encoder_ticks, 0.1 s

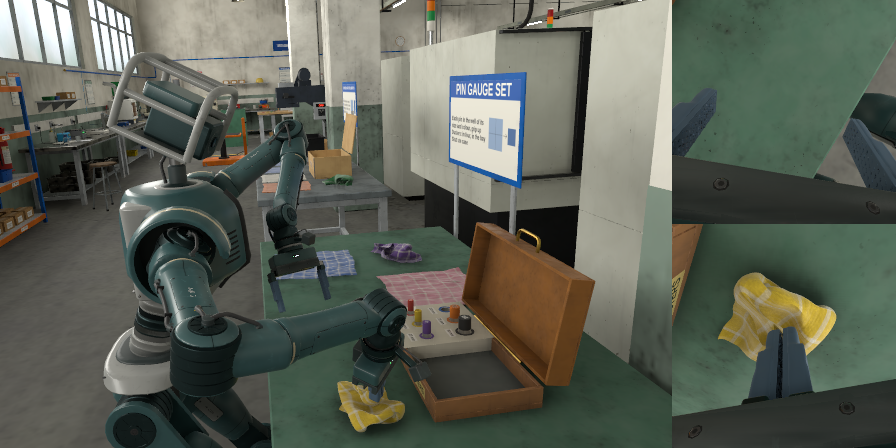R joints 59 79 -68 112 -80 73 -113, 384 -314 80, 0 36 -93, -63 -73 -28, 1. L joints 124 25 -126 143 -115 36 -122, 284 15 135, 18 -43 -88, -94 -35 -2, 109. Torso joints 366. Base. Camera 213 -1155 634, 13 96 -26, 99 -14 -5
2721,2947,1272,3317,1139,2882,763,1,3454,2336,619,3671,741,2460,657,109,366,0,0,2048

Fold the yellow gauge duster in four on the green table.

2721,2946,1271,3317,1139,2883,763,0,3451,2320,626,3657,757,2467,670,109,366,0,0,2048
